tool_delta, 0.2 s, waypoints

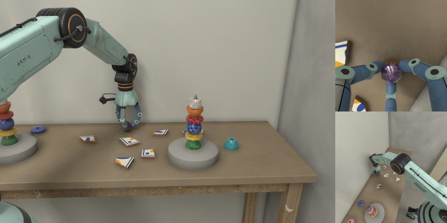R -158 485 1078, 0 100 -1, 16 1 99, 28, tips 0 -22 146, 20 11 146, -19 11 146. Base. Camera 514, 0 37 93, 100 -1 0

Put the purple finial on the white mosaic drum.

R498500492500500499485t500511495i483491492m517491491 B500500500
